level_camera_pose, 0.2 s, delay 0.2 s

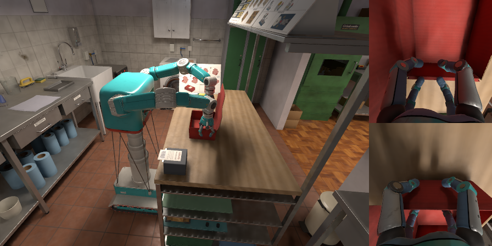R 152 632 930, 2 99 11, -63 -7 77, 61, tips 0 -37 123, 38 0 123, 0 37 123, -36 0 123. L 185 593 1149, 1 100 -9, -76 -5 -65, 42, tips 0 28 123, 28 0 123, 0 -28 123, -28 0 123. Base. Camera 688, 1 52 85, 100 -3 0
R538658482502599511437493577061t500500500i500500500m500500500r500500500 L546648537501600491424495435042t500500500i500500500m500500500r500500500 B500500500

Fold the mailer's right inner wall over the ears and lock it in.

R539661483500600495437504578058m500497500r499500500 L546651537500600491424494435045m500497501r489500503
